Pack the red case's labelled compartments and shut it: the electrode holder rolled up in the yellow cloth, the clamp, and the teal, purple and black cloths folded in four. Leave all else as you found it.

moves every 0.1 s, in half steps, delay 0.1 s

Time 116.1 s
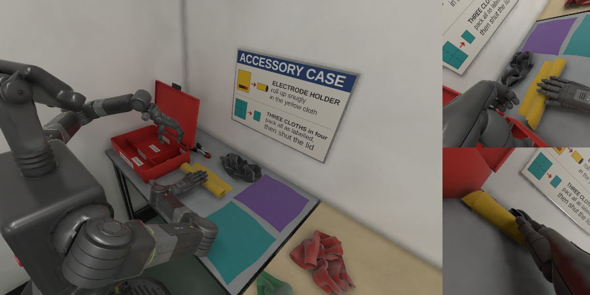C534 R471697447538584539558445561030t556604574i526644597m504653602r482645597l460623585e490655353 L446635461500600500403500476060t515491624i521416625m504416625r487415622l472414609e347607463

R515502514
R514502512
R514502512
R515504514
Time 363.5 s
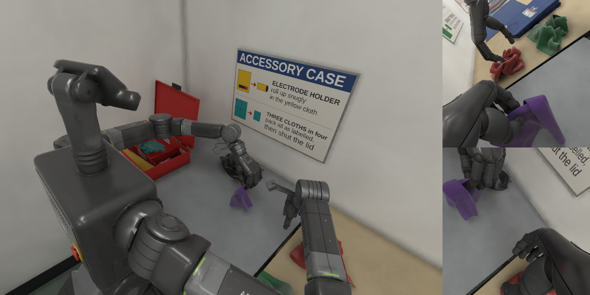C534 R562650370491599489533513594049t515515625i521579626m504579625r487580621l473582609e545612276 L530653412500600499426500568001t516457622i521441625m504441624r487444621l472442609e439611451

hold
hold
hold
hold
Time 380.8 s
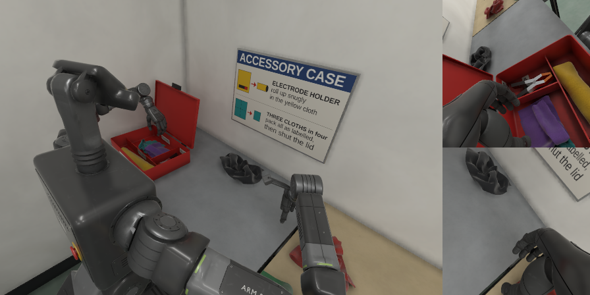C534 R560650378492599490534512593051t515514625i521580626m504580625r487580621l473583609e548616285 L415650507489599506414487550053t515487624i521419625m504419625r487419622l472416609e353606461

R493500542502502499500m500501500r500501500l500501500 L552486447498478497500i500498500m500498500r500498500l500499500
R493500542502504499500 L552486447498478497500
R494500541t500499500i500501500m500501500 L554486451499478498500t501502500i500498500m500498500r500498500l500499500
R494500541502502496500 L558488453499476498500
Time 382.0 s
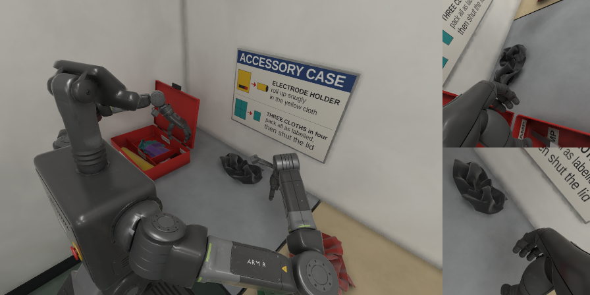C534 R556652405495600493539509592055t515512625i521582625m504582625r487583621l472585609e552623311 L454645483492600500400492502060t515491624i521416625m504416625r488416622l472413609e361604464

R494500541502502499500m500501500r500501500l500501500 L571498485501476497500
R493500539502504499500 L572500492501476497500
R492500540t500499500i500501500 L572502496501476497500
R492500540501502497500 L570506500501478497500e563494511
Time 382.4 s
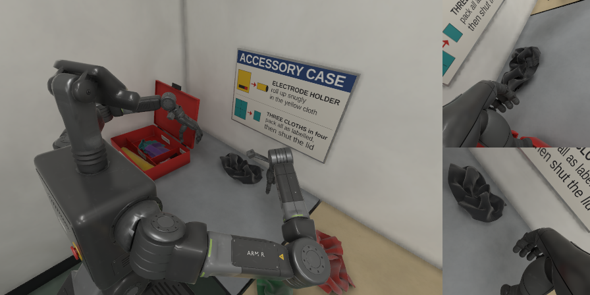C534 R555652414495600494541508591057t515511625i521583625m504583625r487583621l472586609e551624320 L469646481494600499401494485060t515491624i521416625m504416625r488416622l472413609e373604467

R493498542502502496500m500501500r500501500 L569506505502478499500
R493498542 L567506511502480499500
R492500540502502499500t500499500i500501500l500501500 L566508512500482500500
R492500537502502499500 L561510517500484500500
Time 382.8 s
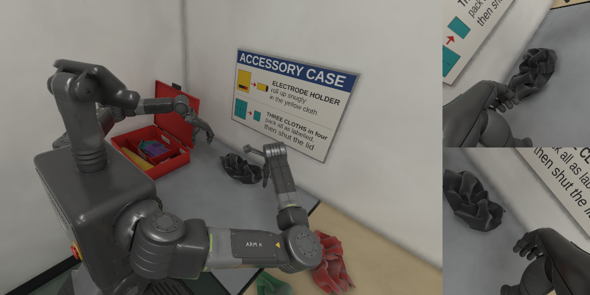C534 R554653423497600495542506590058t515510625i521583625m504584625r487584621l472586609e549624329 L484647482494600498405494470060t515491624i521416625m504416625r488416622l472413609e387604469

R493500535501502497500 L556510523502484499500
R493498527501502497500 L544508523502488499500
R495498519502502499500 L531506516502492499500
R498498508 L516502507
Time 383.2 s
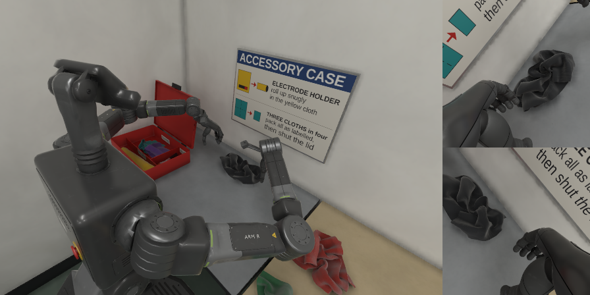C534 R553653430498600495544506590059t515510625i521584625m504584625r487584621l472587609e548624335 L495650487494600498408494461060t515491624i521416625m504416625r488416622l472413609e397604468

hold
hold
R499496498
hold
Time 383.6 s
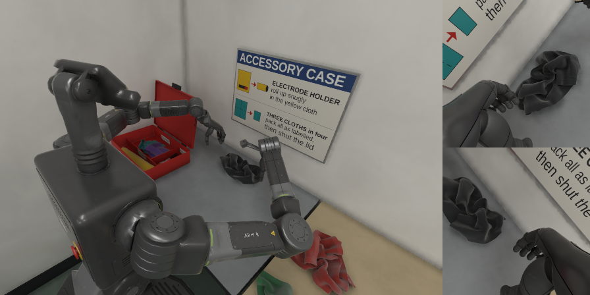C534 R553653431498600496544505590059t515510625i521584625m504584625r487584621l472587609e548624335 L496650487495600498408494460060t515491624i521416625m504416625r488416622l472413609e398605468

R495500503
R486504511
R476510522502500499500t500502500i500499500m500499500l501499500e494500520
R467514531t501506500i500497500m500498500
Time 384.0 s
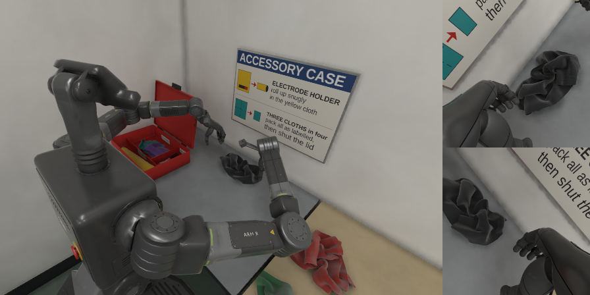C534 R550654433498600496544505590059t515510625i521584625m504584625r487584621l472587609e547625337 L496650487495600498408495460060t515491624i521416625m504416625r488416622l472413609e398605468

R463516539503502498500t500501500i500499500m500499500r500499500l500499500
R458518542
R456520543503502498500l500499500
R456518543 L499498498
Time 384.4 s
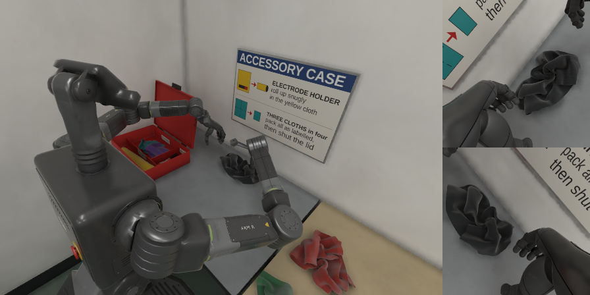C534 R543658441499600497545503589056t515512625i521583625m504583625r487584621l472586609e545626343 L496650488495600498408495460060t515491624i521416625m504416625r488416622l472413609e398605468

R456520543503502498500t500502500i500498500m500499500r500499500
R456522543t501507499i500496500m500498500
R459526541t500501500i500499500m500499500
R463530539503500498500t500498500 L499498498500498500500
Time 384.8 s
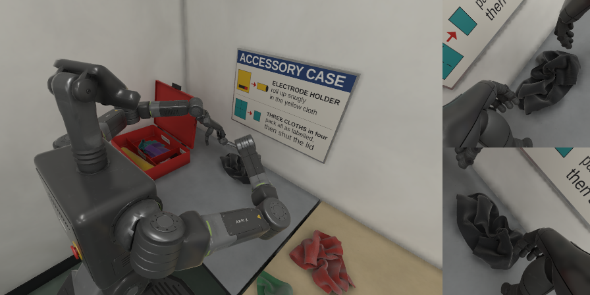C534 R534663451500600499546501589051t515515624i521580626m504582625r487583621l473585609e539629352 L496650488495600498408495460060t515491624i521416625m504416625r488416622l472413609e398605468

R465536535
R472538531
R478536525
R484530516e484506516 L501496497
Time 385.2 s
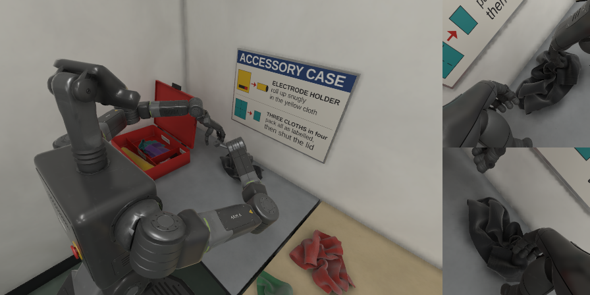C534 R528670458500600500546500589055t515512625i521581625m504582625r487583621l473585609e533632359 L496650488495600498409495459060t515491624i521416625m504416625r488416622l472413609e398605468

R489518509
hold
hold
hold
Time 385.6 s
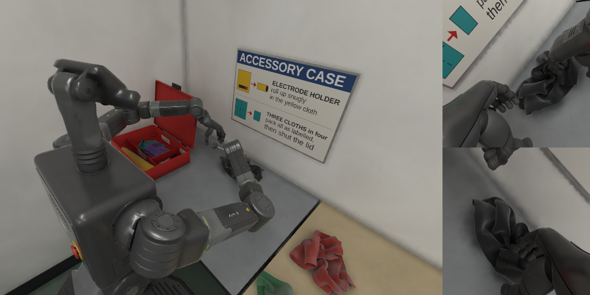C534 R526674460501600500546500589055t515512625i521581625m504582625r487583621l473585609e531633361 L496650488495600498409495459060t515491624i521416625m504416625r488416622l472413609e398605468

hold
hold
R502498496
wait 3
R501500497
R501504497
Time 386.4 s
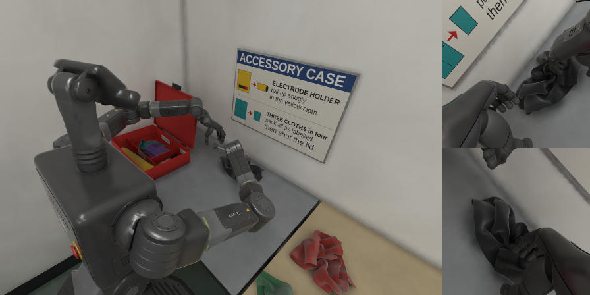C534 R526674460501600500546500589055t515512625i521581625m504582625r487583621l473585609e531633361 L496650488495600498409495459060t515491624i521416625m504416625r488416622l472413609e398605468

R500508496
R500510496
R501510497
R501510497
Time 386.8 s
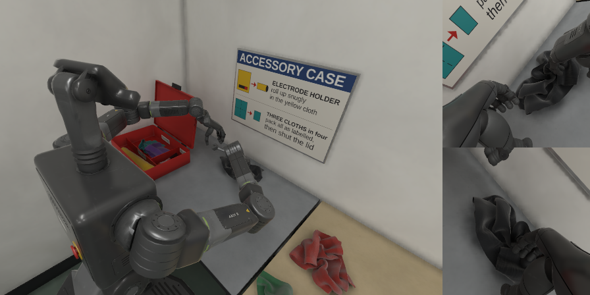C534 R526676460501600500546500589055t515512625i521581625m504582625r487583621l473585609e531634360 L496650488495600498409495459060t515491624i521416625m504416625r488416622l472413609e398605468

R499510498
R499510498
R499510498501500502500
R501510497
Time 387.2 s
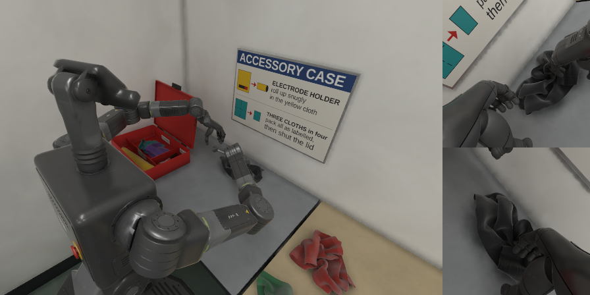C534 R526679460500600500546500589055t515512625i521581625m504582625r487583621l473585609e530635360 L496650488495600498409495459060t515491624i521416625m504416625r488416622l472413609e398605468

R501508497
R501508497
R501510497
R501510497
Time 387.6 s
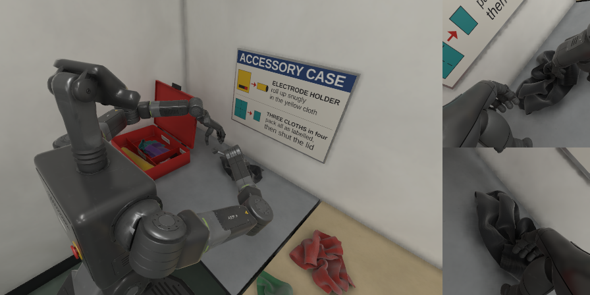C534 R526681460500600500546500589055t515512625i521581625m504582625r487583621l473585609e530637360 L496650488495600498409495459060t515491624i521416625m504416625r488416622l472413609e398605468

R499510498
R499510498
R501510497
R501510497
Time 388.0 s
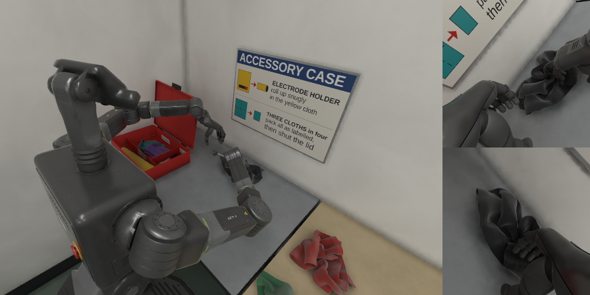C534 R526684460500600500546500589055t515512625i521581625m504582625r487583621l473585609e529637360 L496650488495600498409495459060t515491624i521416625m504416625r488416622l472413609e398605468

R501510497
R499508498
R498506497
hold
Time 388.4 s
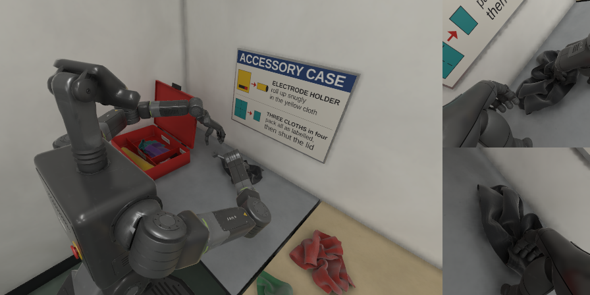C534 R526686460500600500546500589055t515512625i521581625m504582625r487583621l473585609e529639360 L496650488495600498409495459060t515491624i521416625m504416625r488416622l472413609e398605468

hold
R501498497
hold
Rr500497500l500497500
R501494497t500506500i500497500m500498500r500493500l500493500
Rt500503500m500497500r500497500l500498500
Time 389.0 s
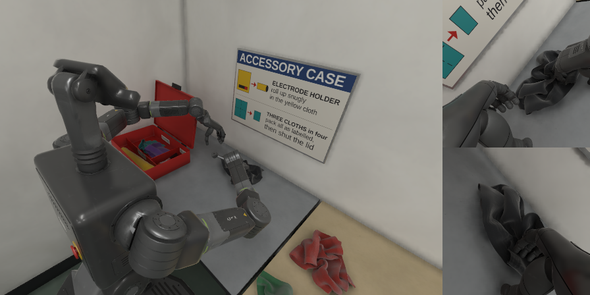C534 R526687460500600500546500589055t515512625i521582625m504582625r487581621l473583609e529639360 L496650488495600498409495459060t515491624i521416625m504416625r488416622l472413609e398605468

R501492497t500503500i500498500m500499500r500496500l500496500
Rt500500499r501500500l500500499
Rt500504500i500495500m500495500r500497500l500497500
Rm500495500r500498500
